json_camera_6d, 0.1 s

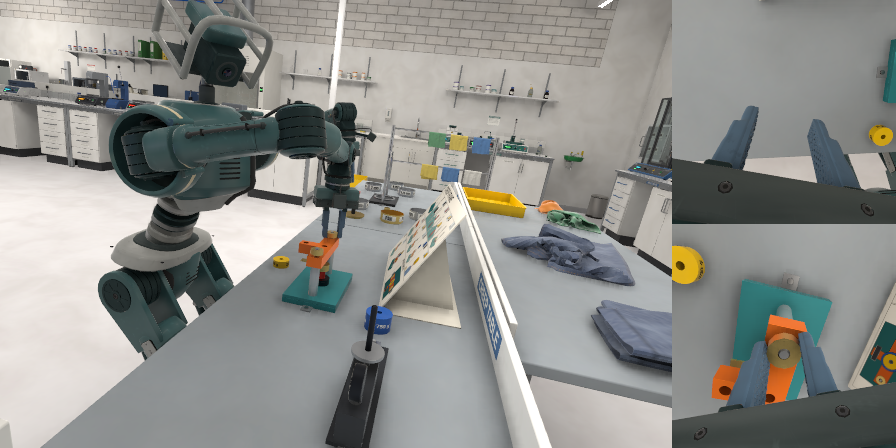R -10 23 1037, -11 95 28, 97 4 24, 28. L 35 -142 1263, 4 98 20, -47 19 -86, 48. Base. Camera 448, 11 -95 -28
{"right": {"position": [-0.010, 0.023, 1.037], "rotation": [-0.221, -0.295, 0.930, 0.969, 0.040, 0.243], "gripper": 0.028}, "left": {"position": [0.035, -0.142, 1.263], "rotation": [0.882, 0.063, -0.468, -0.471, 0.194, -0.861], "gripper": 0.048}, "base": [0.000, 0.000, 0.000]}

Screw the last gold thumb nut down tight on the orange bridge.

{"right": {"position": [-0.010, 0.023, 1.037], "rotation": [0.289, -0.236, 0.928, 0.952, 0.179, -0.251], "gripper": 0.022}, "left": {"position": [0.035, -0.142, 1.263], "rotation": [0.882, 0.062, -0.468, -0.471, 0.194, -0.861], "gripper": 0.048}, "base": [0.000, 0.000, 0.000]}
